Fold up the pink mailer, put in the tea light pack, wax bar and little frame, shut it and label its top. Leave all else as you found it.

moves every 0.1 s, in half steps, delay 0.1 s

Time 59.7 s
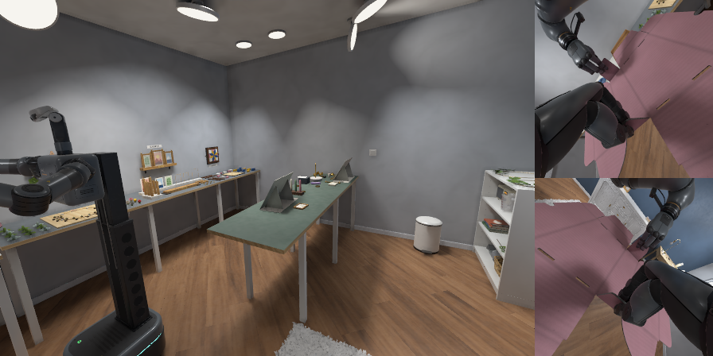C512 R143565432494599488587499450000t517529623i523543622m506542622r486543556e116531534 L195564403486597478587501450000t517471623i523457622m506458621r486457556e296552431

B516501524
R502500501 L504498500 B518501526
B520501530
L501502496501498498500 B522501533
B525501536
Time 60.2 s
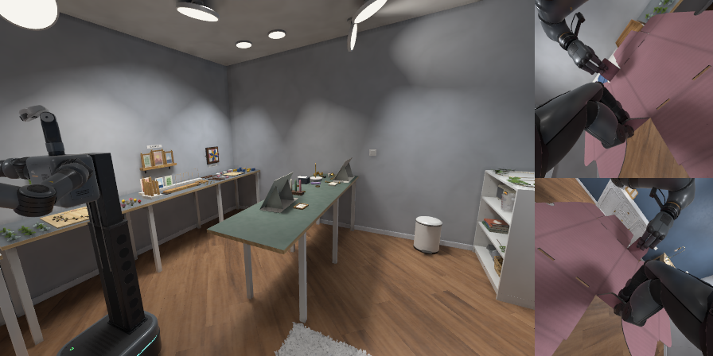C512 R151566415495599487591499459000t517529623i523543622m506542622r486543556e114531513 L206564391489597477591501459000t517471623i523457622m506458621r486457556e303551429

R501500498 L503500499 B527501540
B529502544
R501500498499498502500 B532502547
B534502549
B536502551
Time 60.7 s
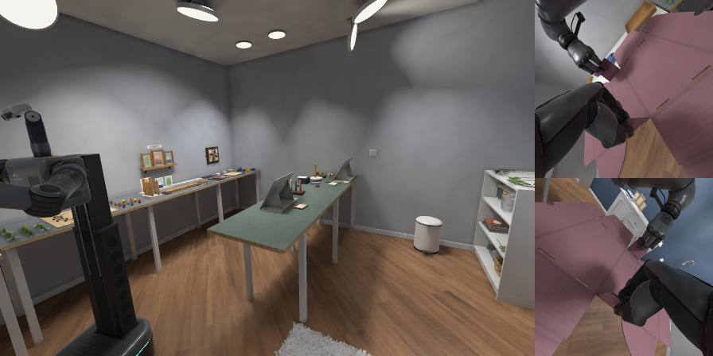C512 R167566387497599486597499475000t517529623i523543622m506542622r486543556e115531479 L225564373493597475597501474000t517471623i523457622m506458621r486457556e315551426

R500500500 L503500499 B537502555
B539502558
B541503562
B543503565
Lt502475491i500506497 B545503566
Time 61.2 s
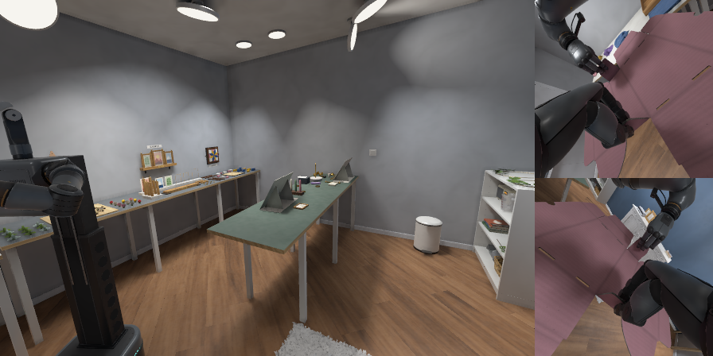C512 R195566355500599486600499497000t517529623i523543622m506542622r486543556e124531433 L255564354498597475600501496000t517471623i523457622m506458621r486457556e331551425

B546503567
B547504571
B549504574
R503498503 L506500502 B550504574
B551504575
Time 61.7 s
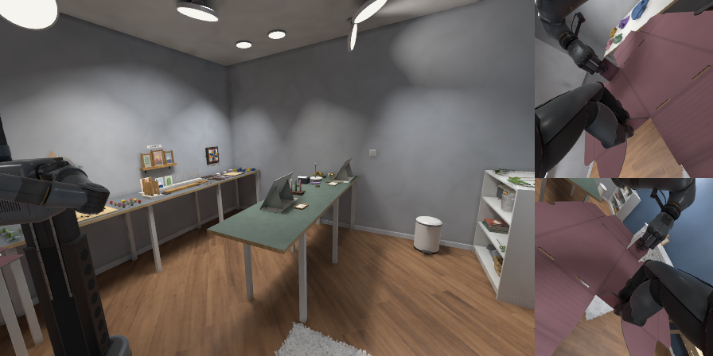C512 R239566325504599486597499524000t517529623i523543622m506542622r486543556e150531382 L297564340505597475597501523000t517471623i523456623m506458621r486457556e351551430

B552504578
B554505580
B554505581
B555505581
B556505581
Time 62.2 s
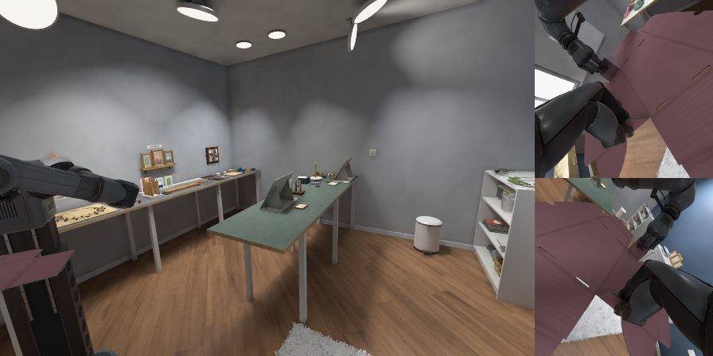C512 R296566307508599488585499552000t517529623i523543622m506542622r486543556e194531334 L347564338512597478586501551000t517471623i523456622m506458621r486457556e371551440

L500498504501498498500 B557505583
B557505585
L503500503 B557505584
B557506584
R500498504 B557506584
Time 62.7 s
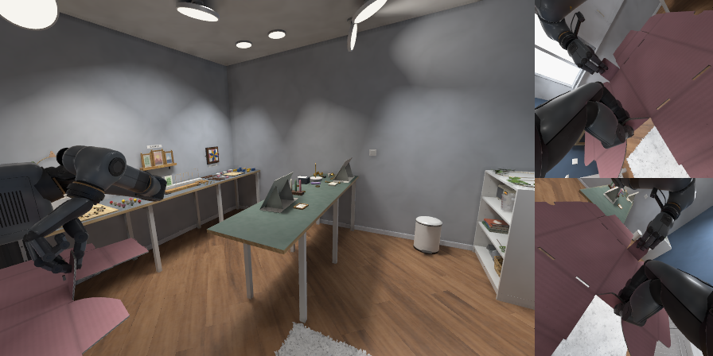C512 R360566307511599492564499577000t517529623i523543622m506542622r486543556e254531300 L398564353519597483565500576000t517471623i523456622m506458621r486457556e389551458

B557506583
B558505581
B557505581
B557505582
B557505582
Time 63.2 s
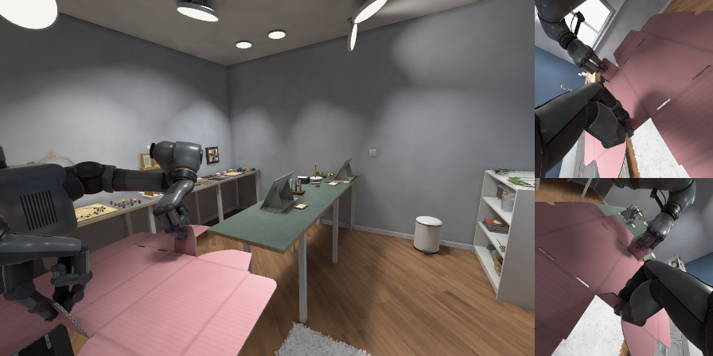C512 R422566329513599496535499594000t517529623i523543622m506542622r486543556e325531287 L443564385524597490536500593000t517471623i523456622m506458621r486457556e399551481

B556505580
B555505579
B555505578
B554504576
B553504574
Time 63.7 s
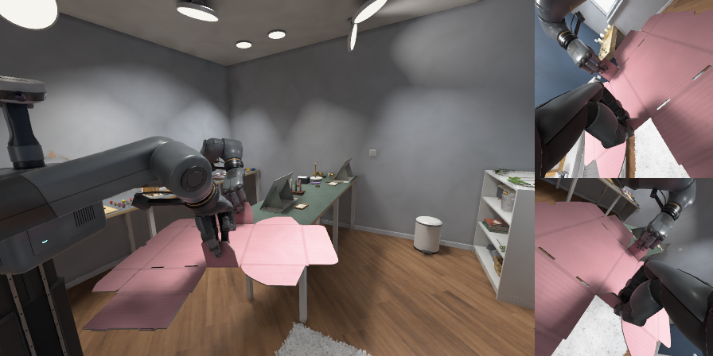C512 R472566370514599500503499600000t517529623i523543622m506542622r486543556e394531298 L474565429526597499504500600000t517471623i523456622m506458621r486457556e401551505

B552504573
B551504573
B550504571
B550503568
B548503567
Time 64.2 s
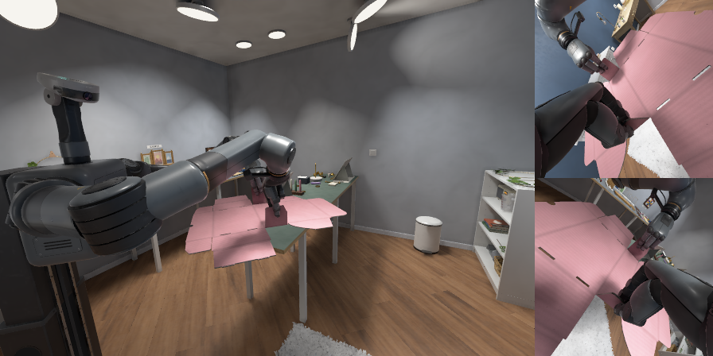C512 R502564421514599504473500596000t517529623i523543622m506542622r486543556e451531327 L486563479525597506474501597000t517471623i523456622m506458621r486457556e397551527

R525514460501502503500 L525506462 B546503565
B544502562
B542502559
R488494491 B542502564
B540503563
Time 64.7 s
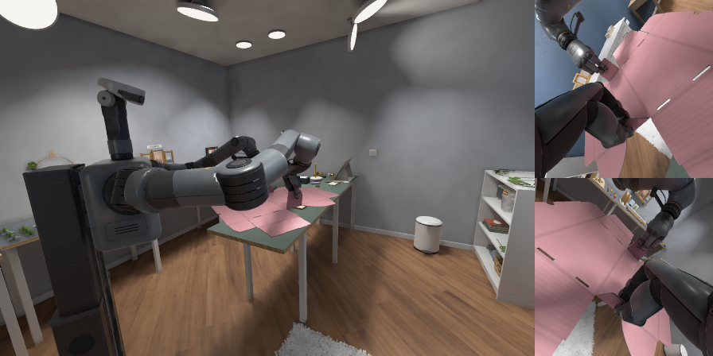C512 R521565465511599508450499587000t517529623i523543622m506542622r486543556e490532360 L491564516522597513451500587000t517471623i523456622m506458621r486457556e393551543

B537502556
B535502550
B533502546
B531502545
B529501541
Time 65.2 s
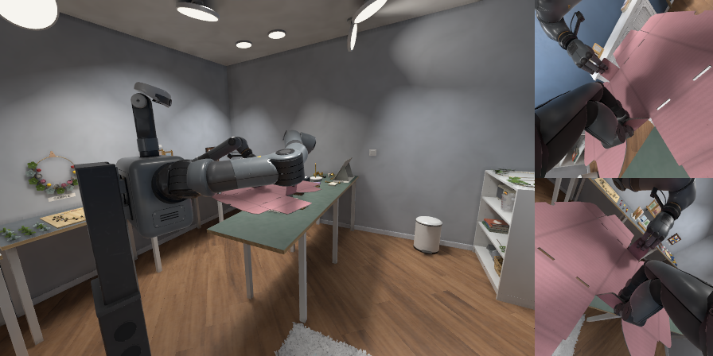C512 R522566512510599509432500573000t517529623i523543622m506542622r486543556e517532400 L482565556519597517432501574000t517471623i523456622m506458621r486457556e381551556

R502500494 B527501537
L504506506 B525501535
B524501533
B521501528
R503500491 B518501525
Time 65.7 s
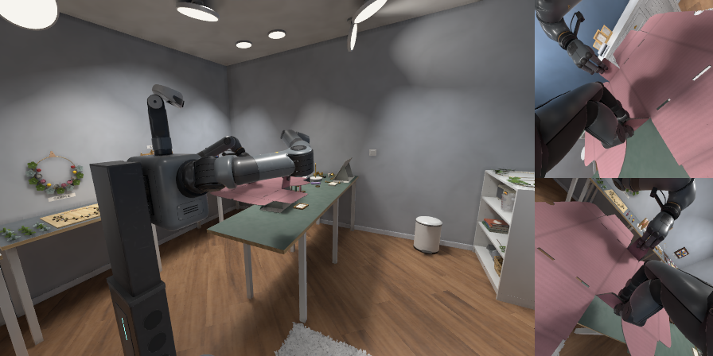C512 R518566541508599511421500562000t517529623i523543622m506542622r486543556e530532431 L471564578516597520422500562000t517471623i523456622m506458621r486457556e372551564

B516500522
Lt503475491i500505498 B514500520
B511500517
R507504498 L506504502 B509500514
B507500511
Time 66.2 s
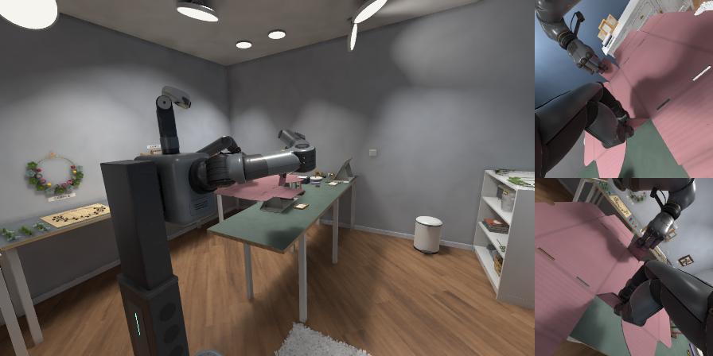C512 R515565556507599512417500555000t517529623i523543622m506542622r486543556e536532448 L465564589515597521417500556000t517471623i523456623m506458621r486457556e367551568

B504500508
hold
hold
hold
hold
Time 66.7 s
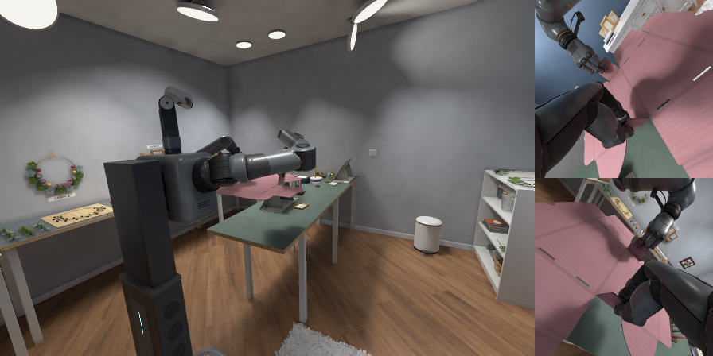C512 R514565560507599512416499554000t517529623i523543622m506542622r486543556e537532452 L463564592514597522416500554000t517471623i523456623m506458621r486457556e366551569

hold
hold
hold
hold
R501500496500500500500 L504500495500500500500 B501500500
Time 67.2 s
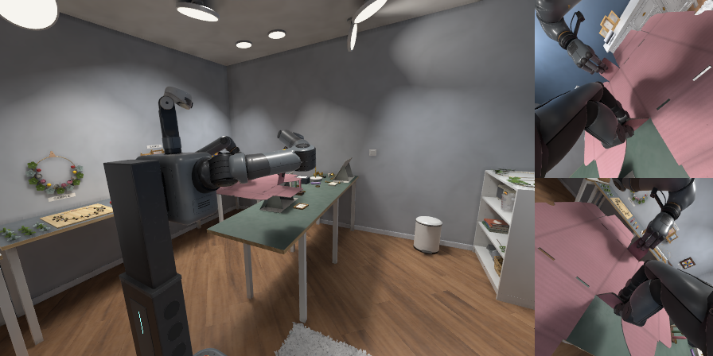C512 R513565560507599512415499553000t517529623i523543622m506542622r486543556e537532452 L463564592514597522416500554000t517471623i523456623m506458621r486457556e366551569

L503500497 B507500500
B518500500
R506506502 B532500498
R510510508 B543500496
B550499495
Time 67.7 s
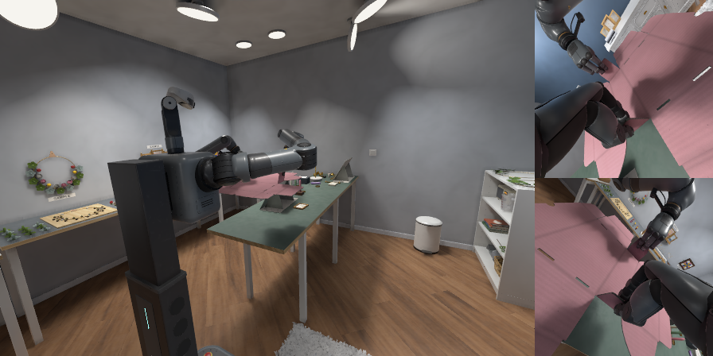C512 R515564566507599513415499552000t517529623i523543622m506542622r486543556e541532460 L464563597515596522415501553000t517471623i523456623m506458621r486457556e368551574

B553499495
B553499497
B550499500
B542499500
B532499501
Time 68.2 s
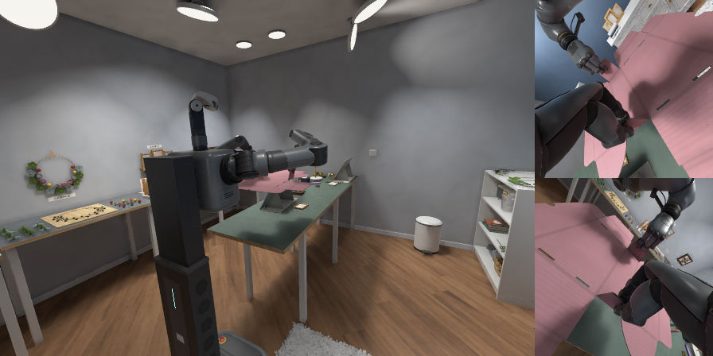C512 R532565590507599512415499553000t517529623i523543622m506542622r486543556e556532482 L482564622514597521416501554000t517471623i523456623m506458621r486457556e384551598

B519499501
hold
hold
hold
hold
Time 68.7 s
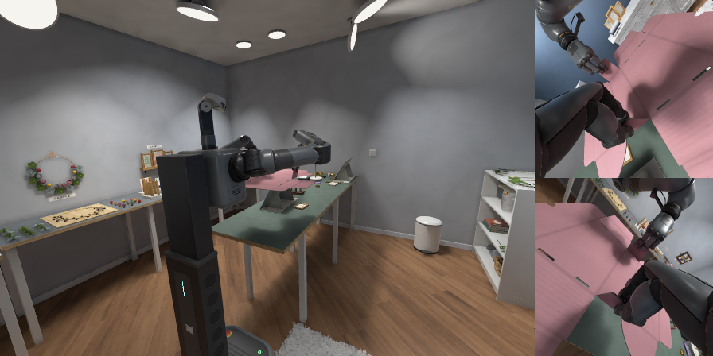C512 R537565598507599512415499553000t517529623i523543622m506542622r486543556e561532489 L487564630515597521416501554000t517471623i523456623m506458621r486457556e390551606

hold
hold
hold
hold
hold
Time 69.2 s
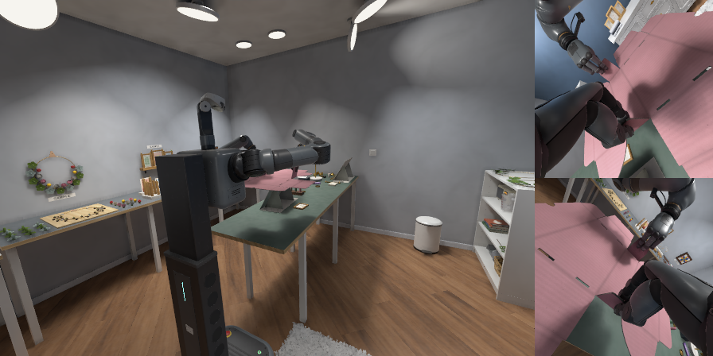C512 R537565598507599512415499553000t517529623i523543622m506542622r486543556e561532490 L487564630515597521416501554000t517471623i523456623m506458621r486457556e389551606

hold
R495538490500502500500 L497536490500502500500 B500500500
R488576481 L490574486
R486590476500504500500 L487590483499502502500
R486586476 L485586482501502503500
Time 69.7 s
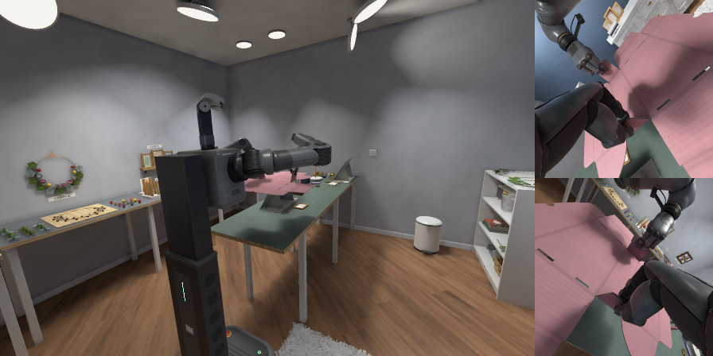C512 R535573595507599512416499554000t517529623i523543622m506542622r486543556e561534487 L485571627515596521417501555000t517471623i523456623m506458621r486457556e386555605

R486588476500504500500e500516511 L485586482
R487590476498504499500 L488586485500502500500
R489588479498504499500 L490586488
R489590483 L491590490499502502500
R494592487500504500500 L495590492501502503500
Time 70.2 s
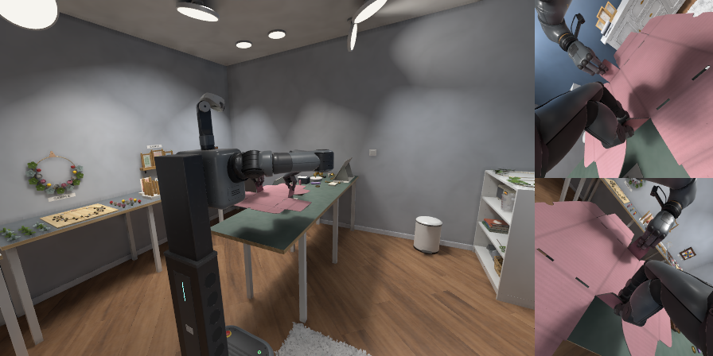C512 R530596590508599512418500557000t517529623i523543622m506542622r486543556e562540481 L481594623516596521418501557000t517471623i523456623m506458621r486457556e378565600

R496592488 L496590494501502503500
R499592491498504499500e493530536 L499592497499502502500
R501594496 L500592500499502502500
R503594497501504498500 L501592503500502500500
R503594497501504498500 L503592503500502500500e481520482
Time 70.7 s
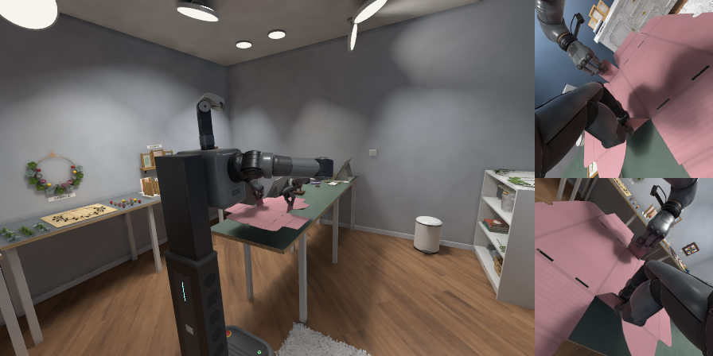C512 R527620587508599511419500559000t517529623i523543622m506542622r486543556e561549482 L479618623516597521420500560000t517471623i523456623m506458621r486457556e377574596

R503594497 L504592501502502501500
R503588497498504499500 L502586501502502501500
R505556498 L502554501
Rt503525491 L502518501
R507504498
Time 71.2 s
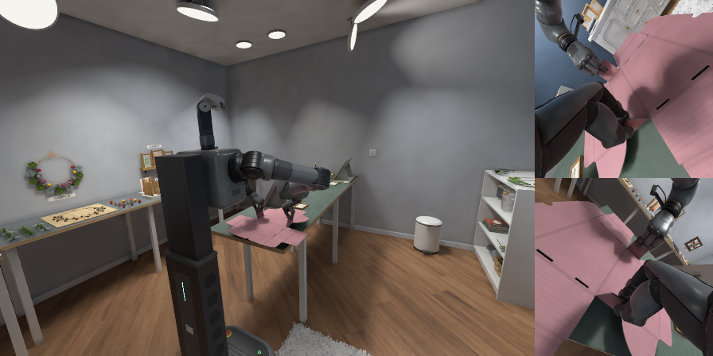C512 R527641587508599511421500562000t517529623i523543622m506542622r486543556e558560484 L480640624517596520421500562000t517471623i523456623m506458621r486457556e379580592

hold
R508506501 L504504500
R516516514 L512516513
R522528527 L518526526
R525534530 L521532531
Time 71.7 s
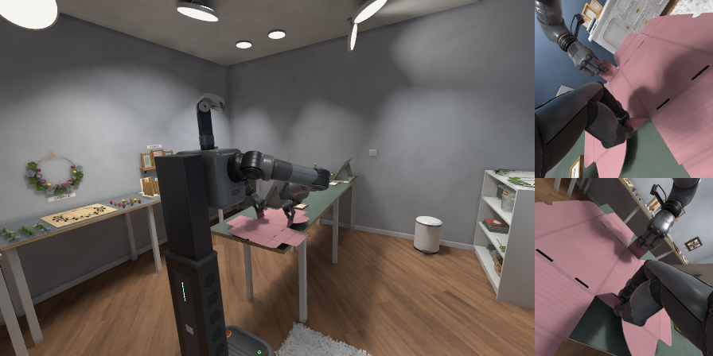C512 R527642588509599511421500562000t517529623i523543622m506542622r486543556e558561486 L481641625517596521421500562000t517471623i523456623m506458621r486457556e381581592

R524534528 L519534528
R517530517 L513530517
R511528506e486506538 L506526507
R506528500e488504532 L502524501
R506526500e489506530 L501524498
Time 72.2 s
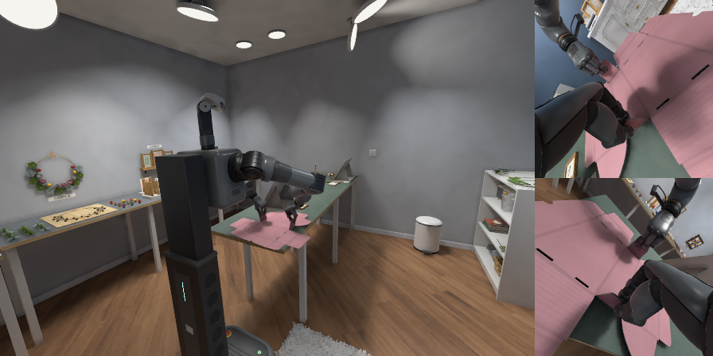C512 R531650594508599511421500561000t517529623i523543622m506542622r486543556e554566493 L484649631517596521421501562000t517471623i523456623m506458621r486457556e389582593

R507520498 L501518498
hold
hold
R501504498504500508500t503523493i499491496m500487491 L504500495492500497500t503478493m500517486
R496502500508500514500t501511497i500496498m500494496 L505496491486502491500t501490497i500502499m500508494
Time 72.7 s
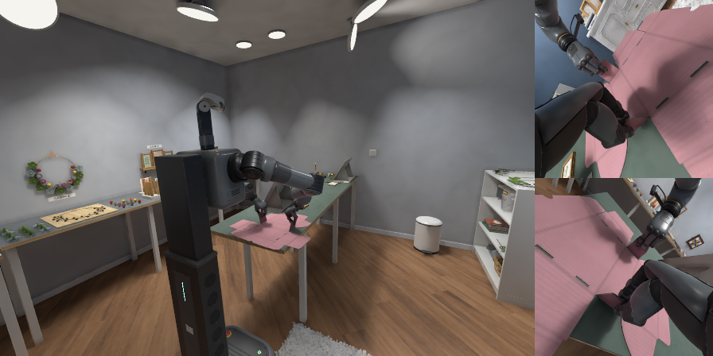C512 R531653594509599512421500561000t517529623i523543622m506542622r486543556e554567494 L484651631517596521421501562000t517471623i523456623m506458621r486457556e390583592

R493500502511502517500t500499500i500501500m500501500 L509494488486502486500t500501500i500499500m500499500
R493496502511502517500i500502501m500502500 L509494488486500486500t500501500
R495496502510502519500t500500499i500503501m500502500 L508494490483500487500t500501500i500497501m500498500
R496496505510504519500t500500499i500505501m500503500 L510494491483500487500t500500499i500495502m500497500
R498498506511504517500t500498500i501507502m500504501 L511496493483498487500t500502499i501493501m500496500
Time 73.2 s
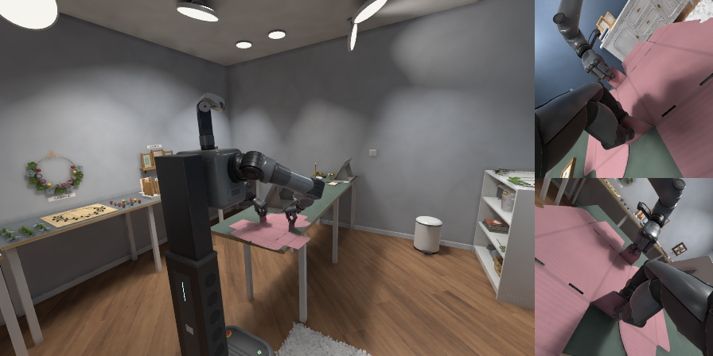C512 R529651595494598521423483562002t517525623i523543622m506544622r486543556e553572490 L486650629528596507423518561001t517475623i523458622m506457621r486457556e390585591

R498498506511504517500t501493501i502521502m500517502r500498504 L510496495483498487500t500506500i502481502m500483502r500502504
R498500506511504517500t501488501i502525503m500521502r500497506 L509496493483498487500t500512500i502478502m500481502r500503506
R498500506511504517500t501482500i502525501m500524502r500498507 L509496493485496488500t501517501i502478502m500479503r500502507
R496500505511506517500t500485499i502519500m500518501r500499506 L509496493485494488500t501515500i502482501m500481502r500501506
R497502508509508516500t500489499r500500505 L509498493485494488500t501511500i501489500r500500505
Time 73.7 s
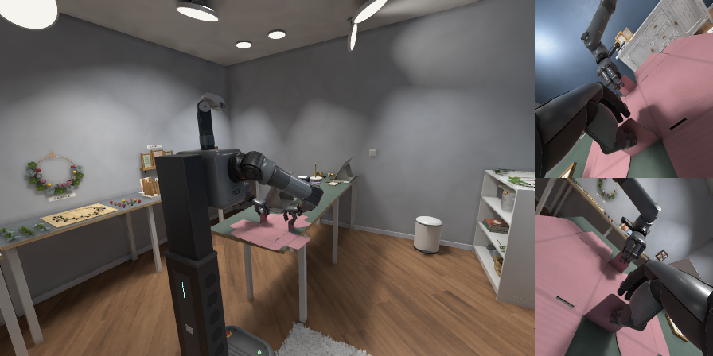C512 R526649597480593531430464562038t517512624i525566625m506566624r487540562e549579487 L488648627539592494425536556037t517488623i525434625m506436623r487460562e392587589

R495502509509508516500t500495499m500505500 L512502491484494490500t500505499
R497504508509508516500t501500500 L514500492485492488500t500501500
R495506507512508515500t501503500e488514510 L514500492485492488500t500497500
R495506509512510515500t501505501 L511502493487490489500t500495501
R495506509510510514500t501505501 L512504491487490489500t500494501
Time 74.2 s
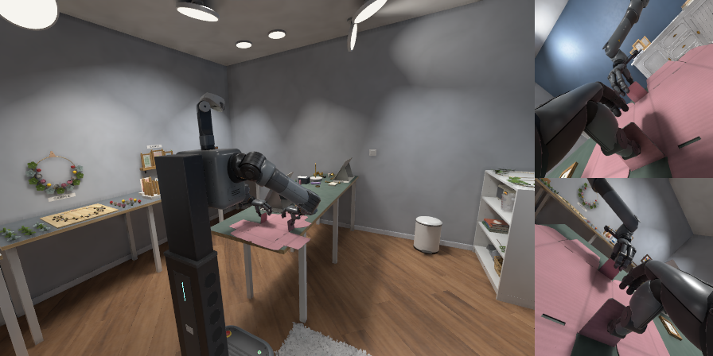C512 R524648600470586542441449562059t517502623i526577625m506577624r487540566e545585485 L491646625550585484427552545059t517499623i526423625m506423624r487460566e394590587

R495508507510510512500t500506501 L512504491488490487500t500494501
R496510505512512513500t500506501 L512506491488490487500t501493500
R496512505512512513500t500507500 L510508491490488488500t501494500
R495514507512512513500 L510510491490488488500t501494500
R495516507511512510500t501505500 L509512493490488488500
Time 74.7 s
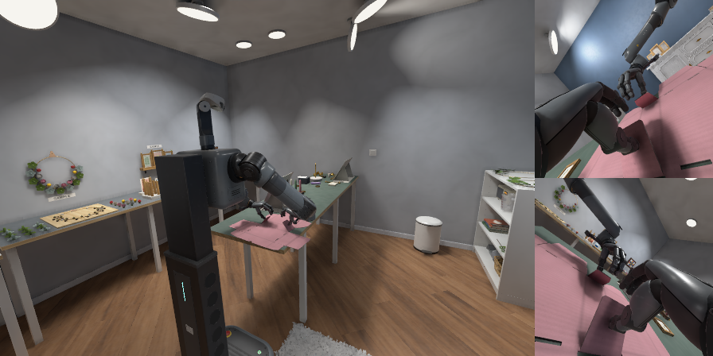C512 R522648602465576554455436562054t517507624i526577625m506577624r487540566e539592482 L495647624562576480430565531052t517492623i526423625m506423624r487460566e395594582

R495518507511514510500 L509514493491486488500
R496520505512516509500 L509516493494486487500t500498500
R494522504510516508500 L510518491493484489500t500499500
R494518504508512507500t500499500 L510514491495486492500
R498488506496498499500 L507486494500502504500t500501500e479490511
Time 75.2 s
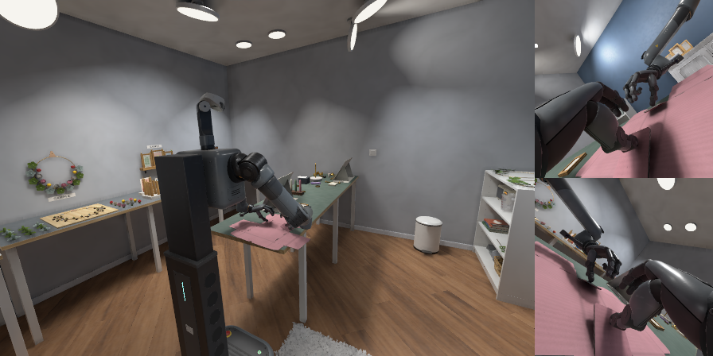C512 R520651604467567566469426559049t517512624i526577625m506577624r487540566e531599481 L497650622572567483435574516049t517488624i526423625m506423624r487460566e397599577

R500458506484482490500 L506456496506518519500e467470539
R500442506478476485500t500498500 L507440498507524526500t500502500e467458550
R500444500476476485500 L502442494509526529500t500502500
R500446487476476485500e574406531 L490444492511526528500
R501452473476476483500t500499500e566402529 L476450489511522528500
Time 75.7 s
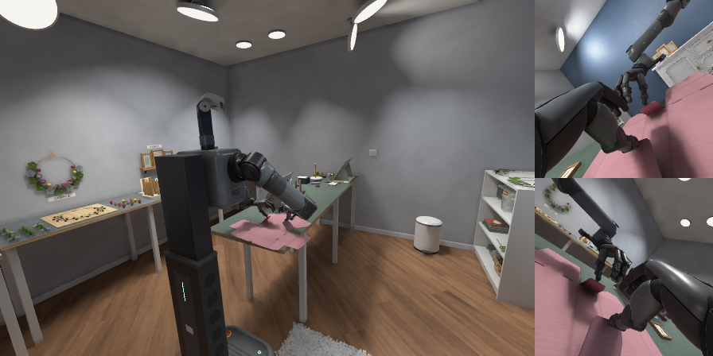C512 R518641605465578553455437563051t517510624i526577625m506577624r487540566e543588482 L498640621559578478428563529050t517490624i526423625m506423624r487460566e392592584

R505460453475478480500t500501500 L456458486513520528500t500499500
R504468436476480478500t500502500 L438464484515520529500t500498500
R505476423477482477500t500504500 L427472479515518529500t500497500
R502482413478484479500t500504500 L420478473516516527500t500496500
R498494408481488482500t500505500e523424485 L416492467513514524500t500495500
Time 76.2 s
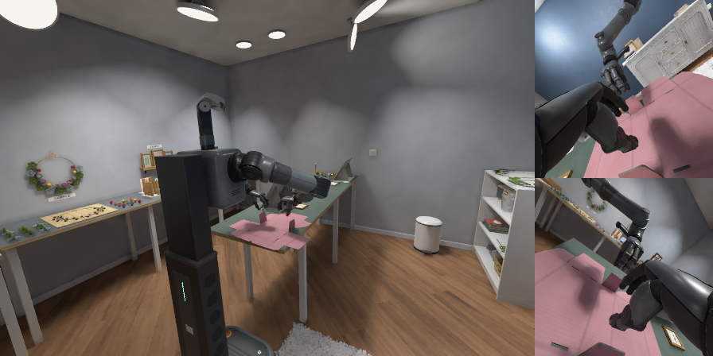C512 R518631590474593527433463564049t517511624i526577625m506577624r487540567e557565478 L483629617532593481422537550049t517489624i526423625m506423624r487460566e381581592

R494508406485490484500 L415506460510510519500
R490520405488494487500 L416516456508506514500e407466474
R486526405489496490500 L417522453506504513500
R486528405490496492500 L420524451507504511500
R486528403492496493500 L420526451505504510500
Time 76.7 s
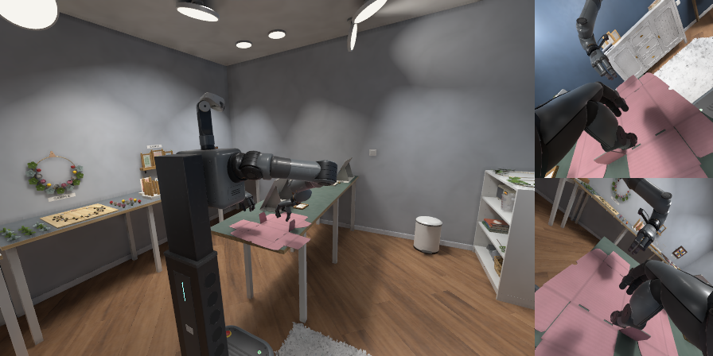C512 R515632564487598512424482563045t517516624i526577625m506577624r487540567e560549465 L458630608516598489421519559044t517484624i526423625m506423624r487460566e360572589

R486528403495494492500 L420528451505504510500
R486526410494494493500 L425526453505502508500
R495516443 L455516471504502506500
R508508479
L504506500
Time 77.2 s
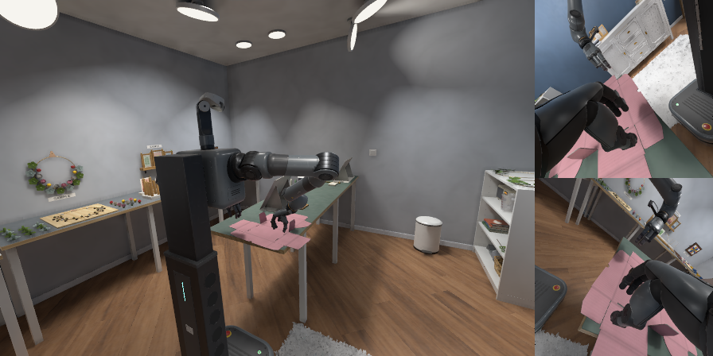C512 R508637541492599507422490562045t517516624i526577625m506577624r487540567e559542454 L438636597509599494422511561044t517484624i526423625m506423624r487460566e344564580

hold
hold
hold
R512504491500498500500 L504504495
L506506496
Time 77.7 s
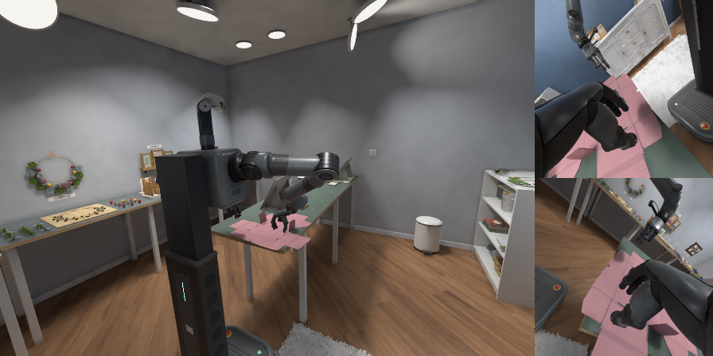C512 R509638541493600507422490562045t517516624i526577625m506577624r487540567e559542454 L438636597508599494422510562044t517484624i526423625m506423624r487460566e345564580

R513506494
hold
hold
hold
Li500499500
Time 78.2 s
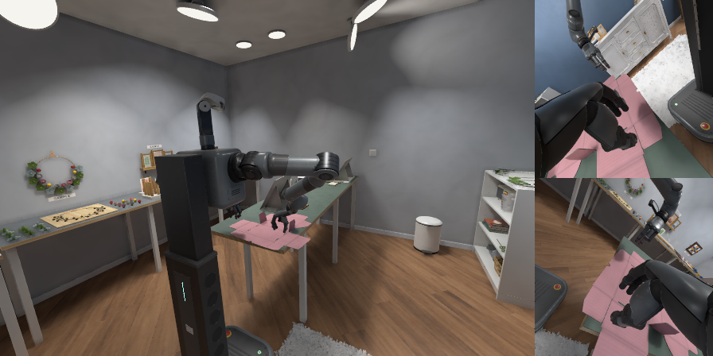C512 R509638541493600506422490562045t517516624i526577625m506577624r487540567e559542454 L438636596508599494422510562044t517484624i526423625m506423624r487460566e345564580

Lt500506501i501492501m500509495
Lt500516501i502482501m500522483
Lt500524499i502479500m500530465
Lt500523497i502481498m500523461
Li501488497m500510470
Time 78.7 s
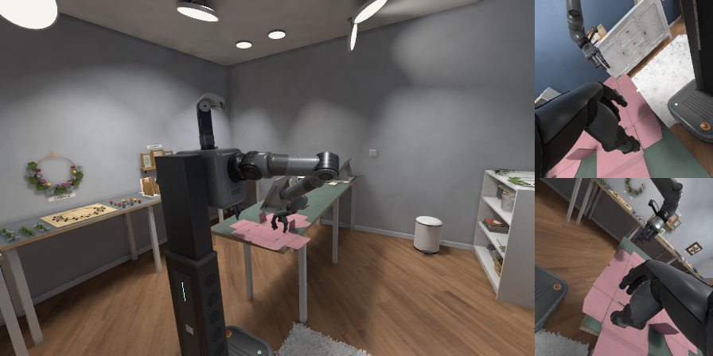C512 R509638541493600506422490562045t517516624i526577625m506577624r487540567e559542454 L438636596509599494422510562056t517498625i528406626m506446606r487460566e345564580

Lm500503488
Lm500501494
Lm500500497
hold
Rt499499500i500502500m500499500
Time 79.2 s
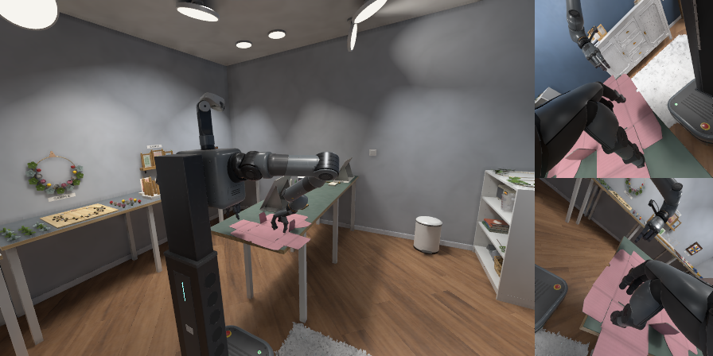C512 R509638541493600506422490562045t517516624i526577625m506577624r487540567e559542454 L438636596509599494422510562069t517513622i529398625m506457576r487460566e345564580

Rt500492501i501510502m500486492
Rt500481501i502520501m500475477
Rt500475499i502521500m500471461
Rt500479497i502517497m500482460
Rt500489497m500492478
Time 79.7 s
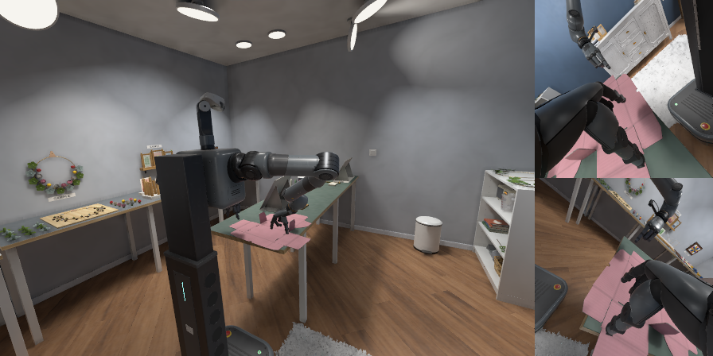C512 R509638541493600506422490562062t517494624i528599626m506547593r487540567e559542454 L438636596509599494422510562069t517513622i529398625m506456575r487460566e345564580

hold
Rm500500496
Ri500501500
hold
hold
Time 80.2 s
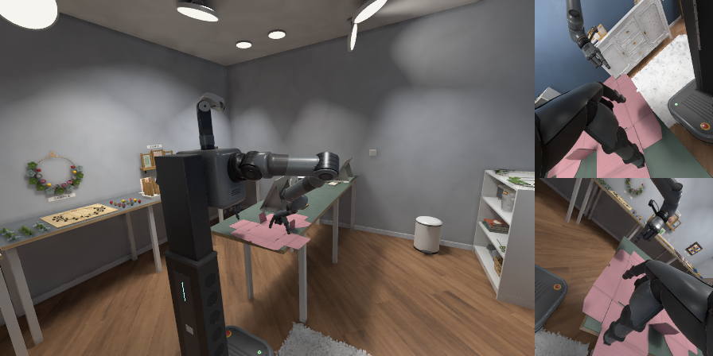C512 R509638541493600506422490562071t517488622i529606623m506544575r487540567e559542454 L438636596509599494422510562069t517513622i529398625m506456575r487460566e345564580

hold
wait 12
R510518495t500512502i499490502 L505520498t500488502i500503500
R508534495t500516500i498485501 L503536497t500483501i499509500
R508542495t500516496i498486499 L503542497t500483497i499509500
R509542493t500513490i499490494 L503540497t500487491i499507499
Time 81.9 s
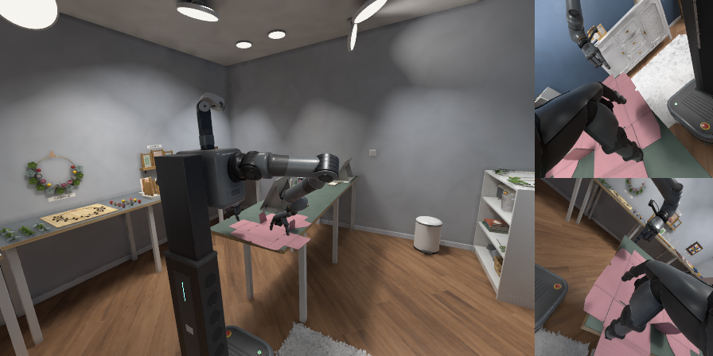C512 R509641541493600507422490562056t517497623i528596625m506544575r487540567e559544454 L438640596509599494422510562057t517503623i528403626m506456575r487460566e345566580

R507542492t500513486i499489487 L503540497t500488485i499507493
R508540495t500510489i499489486 L503540497t500490488i499510488
R508540495499500502500t501504494i500497493 L503540497t500497494i499511485
R509542493t501502498i500497496 L503540497t500501500i500505494
R509542493t501504499i500496498 L501540496t501493498i500504499m500500499r500500499
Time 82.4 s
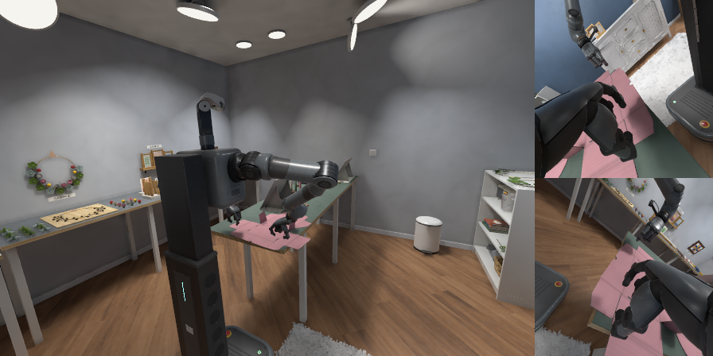C512 R508651541493600506422491562029t517516608i527578611m506544575r487540567e559551457 L438650596508599494422510562030t517484609i527420614m506456575r487460566e348572579

R508540495t500501499i500499498 L502540494t500499499i500500498m500501500r500500501
R508536495t500503499i500497499 L504534495t500497500i500502499m500500499r500500499
R509532493t499498500i500501500 L501528496t500492498i499510494m500500497r500500498e499502497
R508526495 L501522496500502500500t500500499i500499500m500500501r500500501
R510520495i500501500 L503516499t500496499i499505497m500500499r500500499
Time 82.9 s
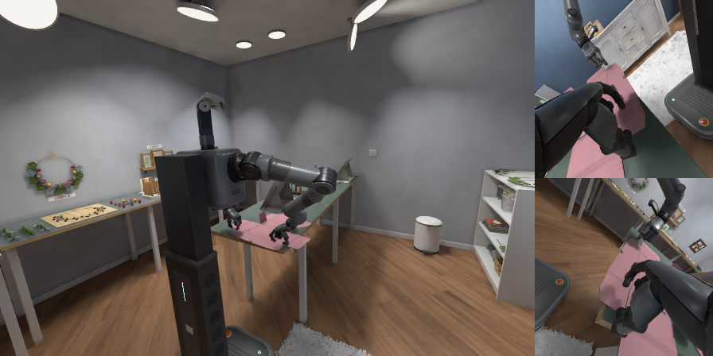C512 R508660541493600506422491562025t518518607i527575609m506544575r487540567e558557459 L438659596508599494422510562023t517480608i526426610m506456573r487460566e350576578

R510516495 L503514497t500506500i501495500m500500502r500500501
R510518495 L503514499
R510518495499500502500 L503514499r500500501
R510518495 L503514497
R510518495 L503514497
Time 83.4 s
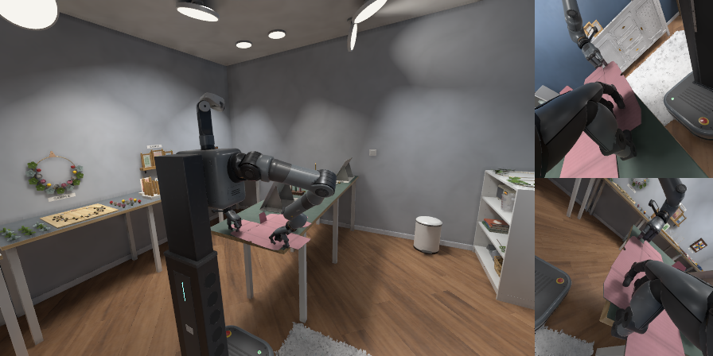C512 R508664540494600506423491563028t517516608i527576609m506544575r487540567e557560460 L438662596509599494423511562026t517483607i527424609m506456575r487460566e351578578

R510518495 L503514499
R510518495 L503514499
R510518495 L503512497
L501512496499500502500
R512518496t501500500 Lt500500501
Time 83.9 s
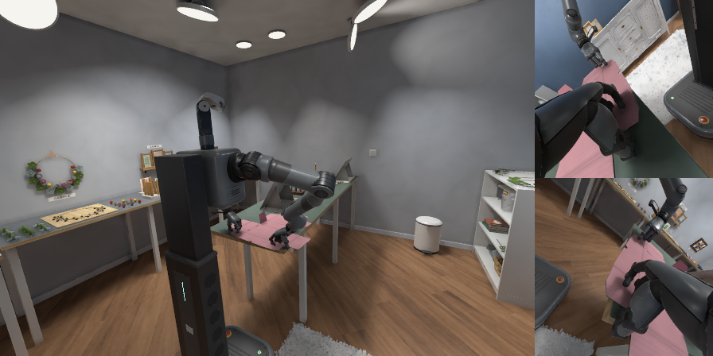C512 R508666540494600507422491562027t517516607i527576609m506544575r487540567e557561461 L439665596509599494422510562027t518483607i527424609m506456575r487460566e352579578

hold
hold
R504516500t501500501 L507510492
R499514504 L513508488t499501501
R495512509t501500501e498520518 L518506485
